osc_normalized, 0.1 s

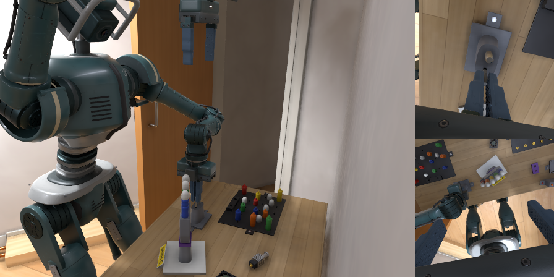R 413 -50 533, 0 0 -100, 0 -100 0, 110. L 351 82 92, 0 0 -100, 100 1 0, 5. Base. Camera 721 -747 596, -36 88 -32, 92 38 3

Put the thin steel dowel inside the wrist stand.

[0.000, 0.000, 0.000, 0.000, 0.000, 0.000, -1.00, 0.000, 0.000, -0.029, 0.000, 0.000, 0.000, 1.00, 0.000, 0.000, 0.000]
